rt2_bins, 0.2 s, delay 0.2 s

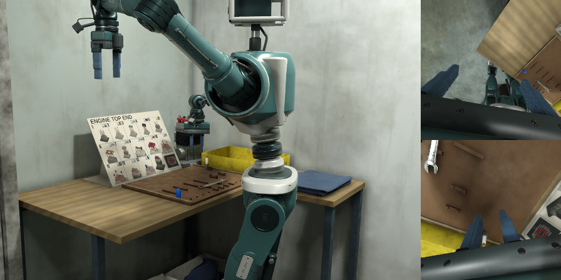R 321 -388 943, 0 1 -100, 97 23 0, 30. L 430 231 1283, 0 0 -100, 0 -100 0, 110. Base. Camera -165 1453 1330, 22 -96 -18, -97 -23 2

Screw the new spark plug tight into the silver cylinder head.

0 121 100 121 127 127 145 186 128 128 128 128 128 128 0 128 128 128
